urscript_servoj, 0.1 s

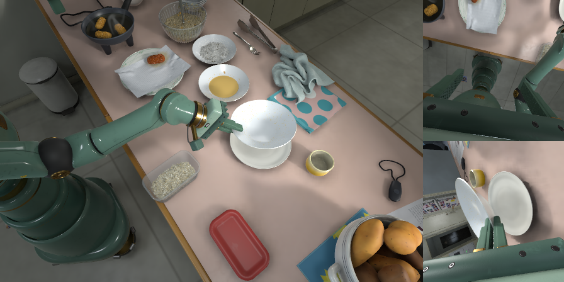R joints 37 -5 14 70 -18 -59 126, 670 -365 115, 71 -44 -55, -52 20 -83, 4. L joints 125 6 -95 80 -96 115 -144, 412 -24 423, 0 0 -100, 0 -100 0, 110. Torso joints 434. Camera 385 -633 697, 30 41 -86, 82 -58 1
servoj([0.6539, -0.0852, 0.2386, 1.2294, -0.3225, -1.0223, 2.1929]) # right
rq_move(246) # right
servoj([2.1859, 0.1041, -1.6657, 1.4048, -1.6796, 1.9994, -2.5110]) # left
rq_move(0) # left
set_torso([0.434])

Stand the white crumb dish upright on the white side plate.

servoj([0.7161, -0.0655, 0.2735, 1.0801, -0.3176, -0.9336, 2.2536]) # right
rq_move(255) # right
servoj([2.1859, 0.1053, -1.6651, 1.4066, -1.6791, 1.9995, -2.5101]) # left
